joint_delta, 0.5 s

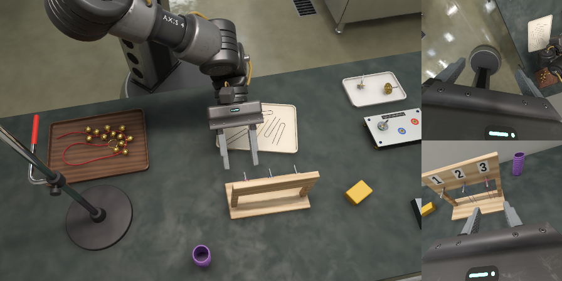R joints 56 37 -102 81 -36 -81 -18, 583 -425 61, 59 -63 -50, -73 -68 0, 50. L joints 128 -5 -121 102 -48 30 -162, 457 -9 388, 0 0 -100, 0 -100 0, 110. Torso joints 836. Camera 706 -688 669, -29 39 -87, 82 57 -2

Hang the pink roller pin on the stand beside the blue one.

R383527730638412350434500 L500500499499500500499500
